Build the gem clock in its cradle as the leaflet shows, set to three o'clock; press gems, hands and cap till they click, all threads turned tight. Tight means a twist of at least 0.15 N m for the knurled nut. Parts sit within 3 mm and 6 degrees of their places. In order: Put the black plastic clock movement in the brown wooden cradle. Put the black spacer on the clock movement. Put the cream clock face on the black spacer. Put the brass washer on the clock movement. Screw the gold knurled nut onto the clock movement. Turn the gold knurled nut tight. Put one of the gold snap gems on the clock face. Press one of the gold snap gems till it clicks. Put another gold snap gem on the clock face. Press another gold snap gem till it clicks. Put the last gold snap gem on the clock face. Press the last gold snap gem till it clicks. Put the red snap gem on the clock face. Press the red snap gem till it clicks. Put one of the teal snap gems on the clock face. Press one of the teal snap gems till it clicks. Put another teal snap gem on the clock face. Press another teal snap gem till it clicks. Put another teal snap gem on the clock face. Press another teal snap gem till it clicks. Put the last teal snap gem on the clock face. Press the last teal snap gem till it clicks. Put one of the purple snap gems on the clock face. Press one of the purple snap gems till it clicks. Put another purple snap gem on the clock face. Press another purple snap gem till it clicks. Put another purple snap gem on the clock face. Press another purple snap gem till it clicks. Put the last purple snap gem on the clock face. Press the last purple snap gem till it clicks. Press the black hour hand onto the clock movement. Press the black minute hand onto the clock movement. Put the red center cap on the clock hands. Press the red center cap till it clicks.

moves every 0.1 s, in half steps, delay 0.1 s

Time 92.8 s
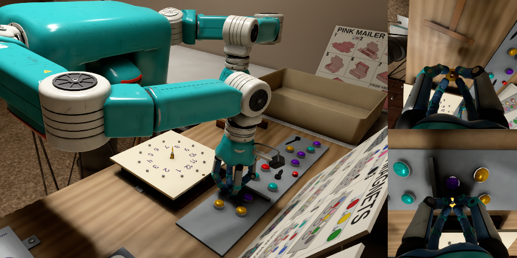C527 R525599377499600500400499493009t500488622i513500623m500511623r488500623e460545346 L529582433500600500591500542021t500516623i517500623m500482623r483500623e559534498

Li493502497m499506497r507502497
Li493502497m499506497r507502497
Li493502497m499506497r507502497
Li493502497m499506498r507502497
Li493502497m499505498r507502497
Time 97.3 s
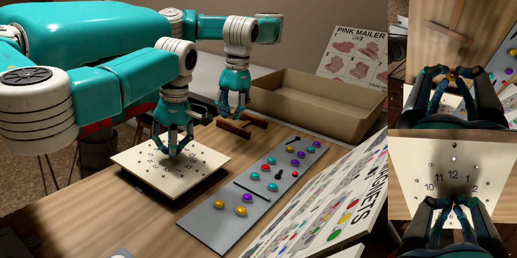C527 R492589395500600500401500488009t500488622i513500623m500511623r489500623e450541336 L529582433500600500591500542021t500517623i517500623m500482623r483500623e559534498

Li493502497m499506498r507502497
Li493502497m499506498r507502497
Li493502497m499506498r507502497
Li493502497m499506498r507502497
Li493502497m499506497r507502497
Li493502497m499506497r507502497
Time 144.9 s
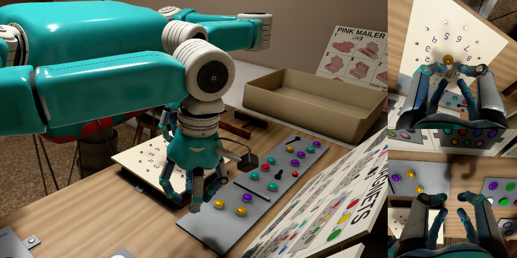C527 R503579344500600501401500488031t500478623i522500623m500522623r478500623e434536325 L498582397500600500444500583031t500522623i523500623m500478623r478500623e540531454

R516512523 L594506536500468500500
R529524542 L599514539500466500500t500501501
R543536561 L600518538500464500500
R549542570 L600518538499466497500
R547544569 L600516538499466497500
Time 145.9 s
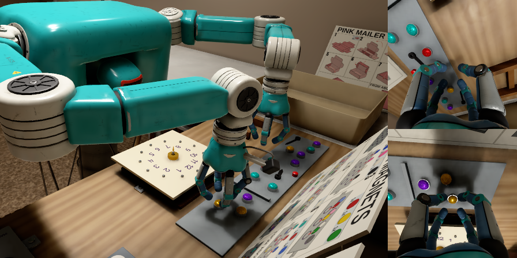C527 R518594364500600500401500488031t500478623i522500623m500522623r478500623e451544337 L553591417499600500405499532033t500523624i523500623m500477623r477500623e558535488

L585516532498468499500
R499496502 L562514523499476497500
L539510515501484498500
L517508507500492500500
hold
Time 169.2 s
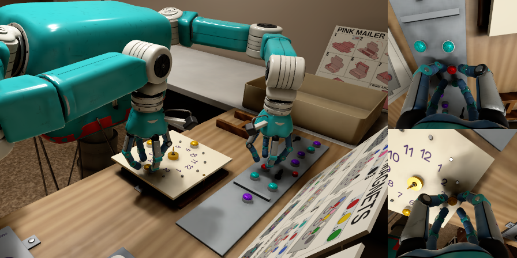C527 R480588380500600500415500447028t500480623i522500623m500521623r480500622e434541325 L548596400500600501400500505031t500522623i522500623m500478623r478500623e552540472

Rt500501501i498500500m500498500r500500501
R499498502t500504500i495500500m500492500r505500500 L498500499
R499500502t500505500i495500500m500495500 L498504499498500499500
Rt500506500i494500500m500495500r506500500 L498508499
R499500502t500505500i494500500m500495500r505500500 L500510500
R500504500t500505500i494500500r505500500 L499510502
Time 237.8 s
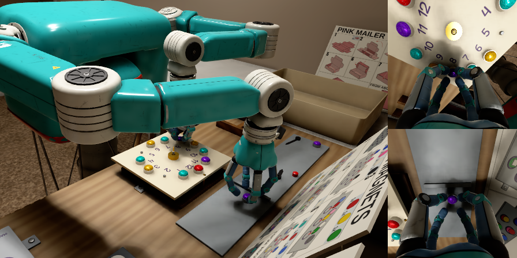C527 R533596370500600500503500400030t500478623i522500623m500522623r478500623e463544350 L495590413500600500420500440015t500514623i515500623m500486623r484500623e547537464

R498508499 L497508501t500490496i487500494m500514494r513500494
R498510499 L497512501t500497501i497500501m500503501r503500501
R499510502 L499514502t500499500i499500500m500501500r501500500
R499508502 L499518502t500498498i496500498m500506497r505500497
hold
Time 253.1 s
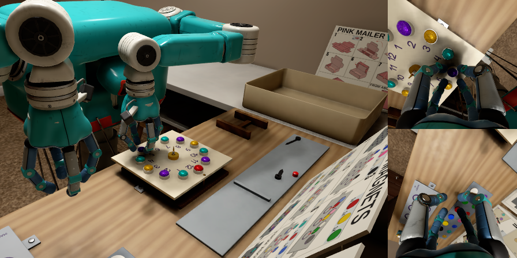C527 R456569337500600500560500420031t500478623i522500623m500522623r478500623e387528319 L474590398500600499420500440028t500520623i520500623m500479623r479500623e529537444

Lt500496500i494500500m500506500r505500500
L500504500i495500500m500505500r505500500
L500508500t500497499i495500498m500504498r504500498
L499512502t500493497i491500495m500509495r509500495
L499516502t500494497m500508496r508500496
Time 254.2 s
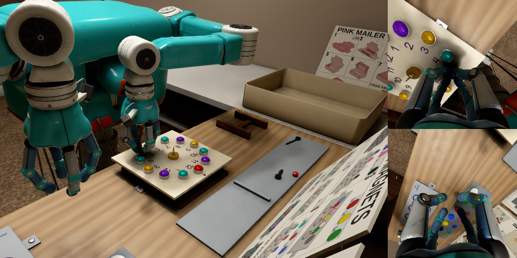C527 R456569337500600500560500420031t500478623i522500623m500522623r478500623e387528319 L473592398500600499420499440011t500511622i512500622m500487622r487500622e529538444

L509476501501490498500t500500501i500500501m500501500r501500500
L526458498500472500500t500502500i502500500m500498500r498500500
L543450498500454500500t500508501i507500501m500492501r493500501
L561458496500438500500i507500501
L574470495500426500500t500506501i506500501r495500501
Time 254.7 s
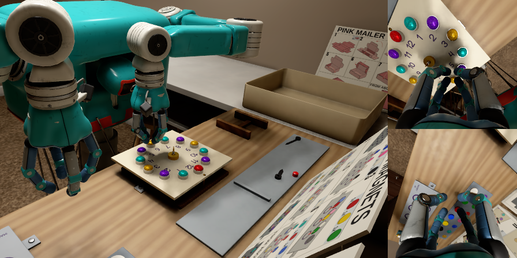C527 R456569337500600500560500420031t500478623i522500623m500522623r478500623e387528319 L480583398501600500438500421016t500515622i514500622m500485622r485500622e532534446

L583484496500420500500m500497501
L586494496500418500500
L584504495500420500500
L585510493498420499500i501500500r499500500
L585514493498418499500
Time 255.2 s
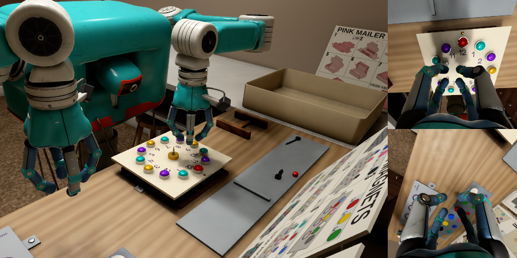C527 R456569337500600500560500420031t500478623i522500623m500522623r478500623e387528319 L503582396500600500509500400024t500519623i519500623m500481623r482500623e541532456

L584516495500420500500
L584518495500420500500
L582518494498420499500
L584518495498420499500
L584518495500420500500
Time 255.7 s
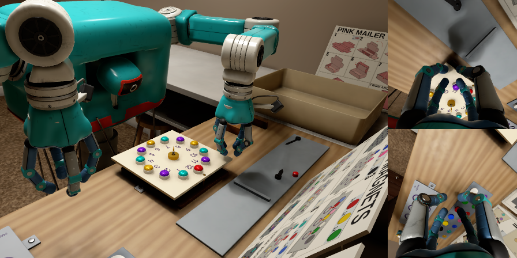C527 R456569337500600500560500420031t500478623i522500623m500522623r478500623e387528319 L527587394500600500576500435024t500519623i519500623m500481623r481500623e547534463

L584518495500420500500
L581520495501420498500
L577520495499422497500
L567518495498430499500
L548514497498448499500
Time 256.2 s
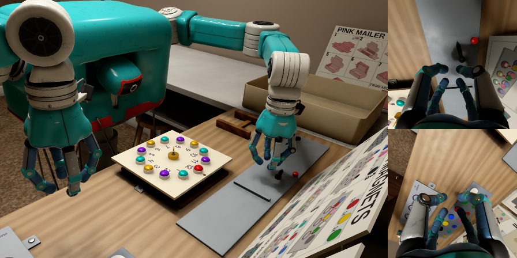C527 R456569337500600500560500420031t500478623i522500623m500522623r478500623e387528319 L549593392500600501600500504024t500519623i519500623m500481623r481500623e548537464

L526510498501466498500
L510506500501484498500
L502502501
L499500502
hold
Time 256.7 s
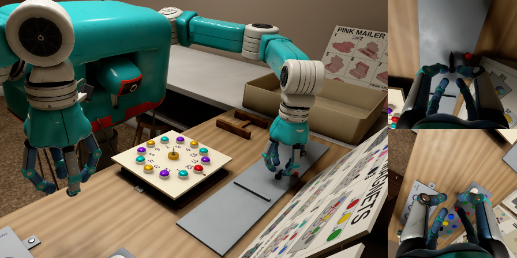C527 R456569337500600500560500420031t500478623i522500623m500522623r478500623e387528319 L555596392501600501597499525024t500519623i519500623m500481623r481500623e547539463

hold
hold
L497500501497498501500
L496506499
L497508501499498502500
L497508501
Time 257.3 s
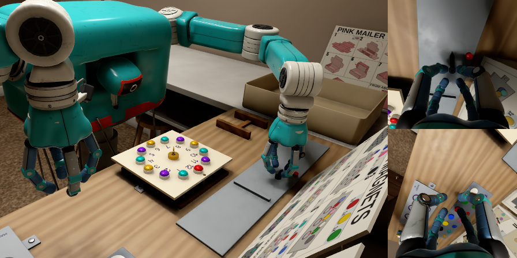C527 R456569337500600500560500420031t500478623i522500623m500522623r478500623e387528319 L555597392500600500597500526024t500519623i519500623m500481623r481500623e547540464

L499508502
L499508502
L500508500
L500508500
L499508502
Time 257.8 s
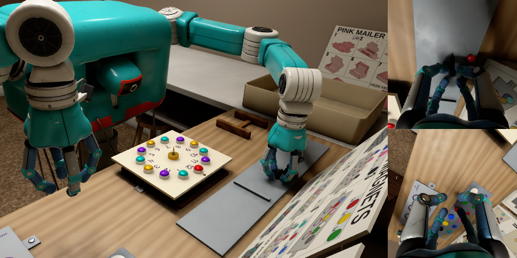C527 R456569337500600500560500420031t500478623i522500623m500522623r478500623e387528319 L555600392500600500596500527024t500519623i519500623m500481623r481500623e547541464

L499508502
L499496502
Lt500501500
hold
hold
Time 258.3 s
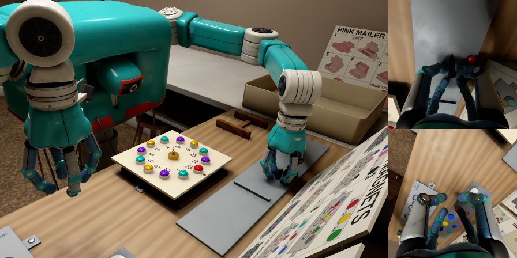C527 R456570337500600500560500420031t500478623i522500623m500522623r478500623e387528319 L555601392500600500596500527025t500519623i519500623m500481623r481500623e547542464

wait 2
L497500501t500497500i498500500m500503500r502500500
Lt500495500i496500500m500505500r504500500
Lt500495500m500505500
Lt500495500i495500500m500506500r504500500
Lt500495500i495500500m500506499r504500500
Lt500495500i495500500m500507499r504500500
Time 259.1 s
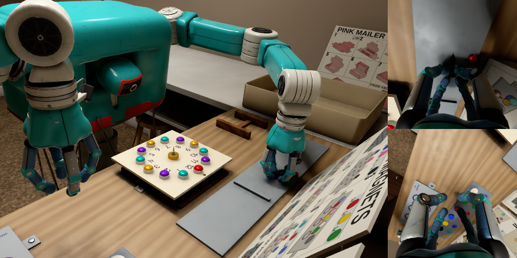C527 R456569337500600500560500420031t500478623i522500623m500522623r478500623e387528319 L554601392499600500596501526017t500514623i515500623m500484624r485500623e547542464

L503502502t500495500i495500500m500507499r505500500
Lt500500499i499500500m500502499r505500500
Lt500498499i498500499m500503498r501500499
Lt500491495i487500493m500515492r511500493
Lt500484491i477500485m500525485r521500486
Lt500480487i471500479m500530479r526500481
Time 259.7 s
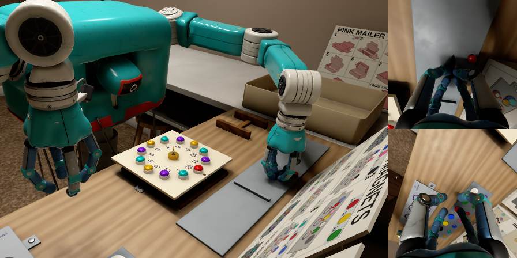C527 R456570337500600500560500420031t500478623i522500623m500522623r478500623e387528319 L554601392499600500596501527011t500510623i512500623m500486623r489500623e547542464

Lt500482488i473500480m500527481r521500485
Li476500483m500525483r522500484
Lt500485490i475500482m500526482r523500483
Lr524500483
L501502503m500526481
L501494503
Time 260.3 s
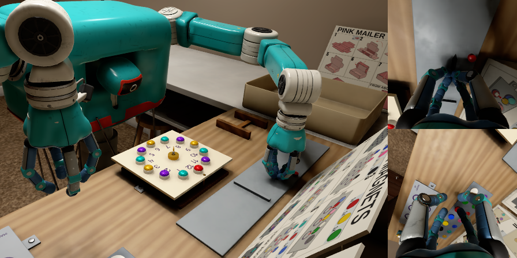C527 R456569337500600500560500420031t500478623i522500623m500522623r478500623e387528319 L554601392499600500596501527002t500506621i509500622m500490622r491500621e547542464

L499484502
L492468502498510499500
L482460502498524499500
L467462502500544500500
L454468503500562500500
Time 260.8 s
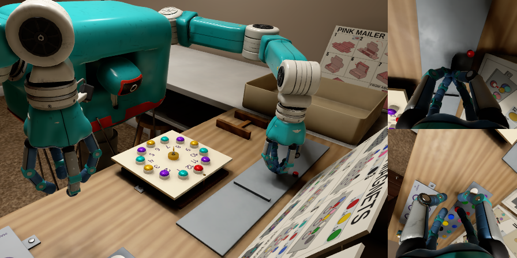C527 R456569337500600500560500420031t500478623i522500623m500522623r478500623e387528319 L552595392500600499599500514002t500506621i509500622m500490622r491500622e548538465

L446474504500572500500
L443478505501578498500
L442480503501580498500
L441482505500580500500
L441482505500580500500
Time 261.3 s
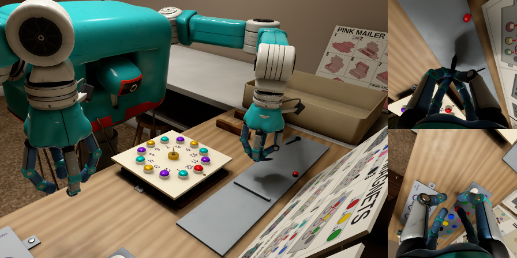C527 R456569337500600500560500420031t500478623i522500623m500522623r478500623e387528319 L539589392500600500588500453002t500506621i509500622m500490622r491500622e548535465

L442482503500580500500
L442482503502582501500
L442482503502580501500
L442482503500580500500
L441482505500580500500
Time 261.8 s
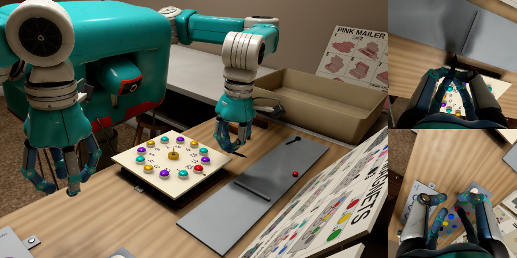C527 R456569337500600500560500420031t500478623i522500623m500522623r478500623e387528319 L523585393500600500531500405002t500506621i509500622m500490622r491500622e546533462

L441482505500580500500
L442482503500580500500
L442484503500580500500
L442488503500580500500
L441492505500580500500
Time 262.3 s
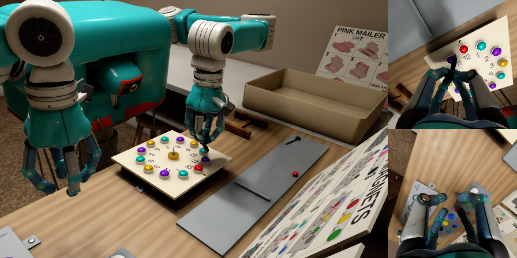C527 R456569337500600500560500420031t500478623i522500623m500522623r478500623e387528319 L507581394500600500457500410002t500506621i509500622m500490622r491500622e542531458

L443496505501580498500
L452504503501578498500
L462510503500572500500
L477512501502552501500
L490510500502532501500
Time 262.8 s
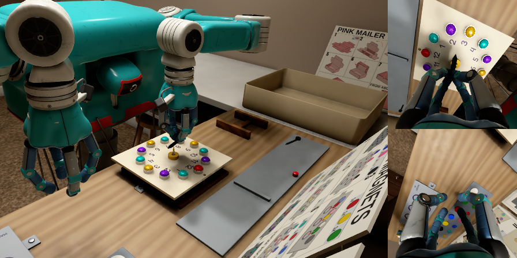C527 R456569337500600500560500420031t500478623i522500623m500522623r478500623e387528319 L493581395500600500408500462002t500506621i509500622m500490622r491500622e538532452

L497504501500516500500
hold
hold
L499498502500500500500
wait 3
L497498501
L497502501498498499500
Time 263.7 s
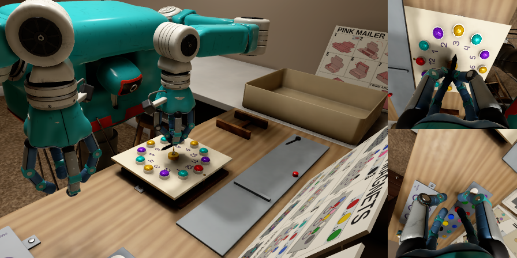C527 R456569337500600500560500420031t500478623i522500623m500522623r478500623e387528319 L492583395500600500403500477002t500506621i509500622m500490622r491500622e537533451

L496506499
L497508501500498500500
L497510501
L499510502
L499508502
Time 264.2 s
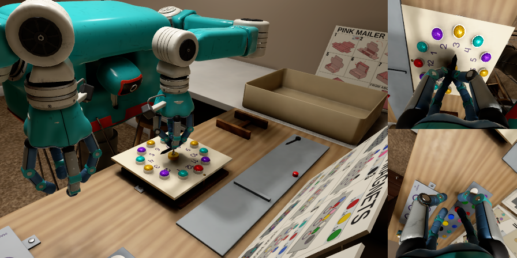C527 R456569337500600500560500420031t500478623i522500623m500522623r478500623e387528319 L492586395500600500403500475002t500506621i509500622m500490622r491500622e537534451

L499508502
L499510502
L499510502
L497508501
L498508499
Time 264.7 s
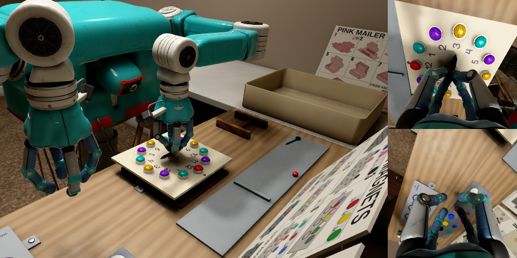C527 R456569337500600500560500420031t500478623i522500623m500522623r478500623e387528319 L492589395500600500403500475002t500506621i509500622m500490622r491500622e537536451

L500506500
L499498502
hold
hold
hold
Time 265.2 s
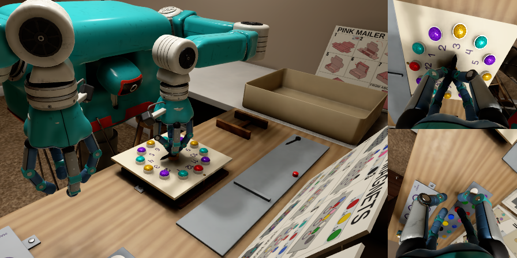C527 R456570337500600500560500420031t500478623i522500623m500522623r478500623e387528319 L492589395500600500403500475002t500506621i509500622m500490622r491500622e537536451

hold
hold
L500500500
L500504500
L500508500
L499512502
L500516500
L500520500
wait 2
L497508501r523500483
L497500501t500491494i482500488m500518488r516500489
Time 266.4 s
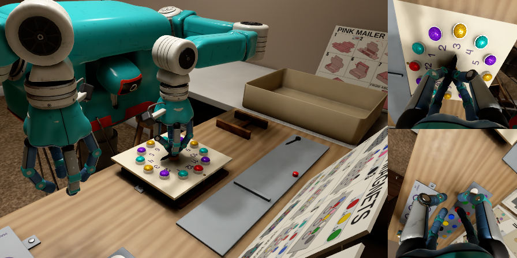C527 R456569337500600500560500420031t500478623i522500623m500522623r478500623e387528319 L492590395501600499403500475002t500506621i509500622m500490622r491500622e537537451

L497498501t500504499i497500496m500503496r502500497
Lt500512502i509500501m500492501r491500502
Lt500513502i511500501m500490501r489500502
L499496502t500512503i511500503m500489503r489500503
Lt500505501i506500501m500494501r494500501
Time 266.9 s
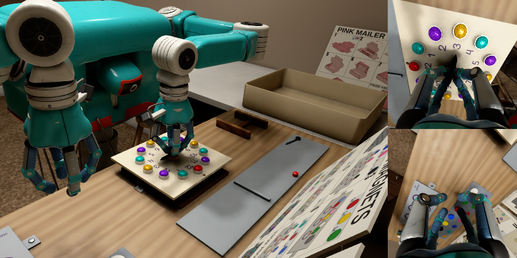C527 R456569337500600500560500420031t500478623i522500623m500522623r478500623e387528319 L492590395500600500403500475015t500515622i514500622m500486622r486500622e537537451

L500494500m500498500r498500500
L500484500
L502472501
L515462510500502500500t500499500
L534460521500504500500i499500500
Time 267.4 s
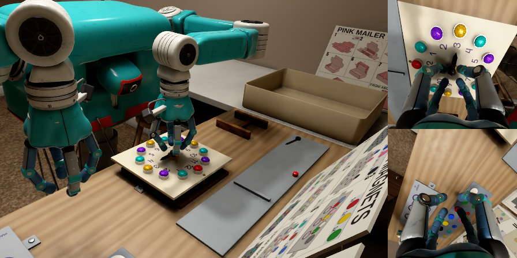C527 R456569337500600500560500420031t500478623i522500623m500522623r478500623e387528319 L492587395500600500403500475026t500520623i520500623m500481623r481500623e537535451

L560474532500508500500
L582492543500510500500
L592506549500510500500
L596512552500512500500
L596514552501512498500
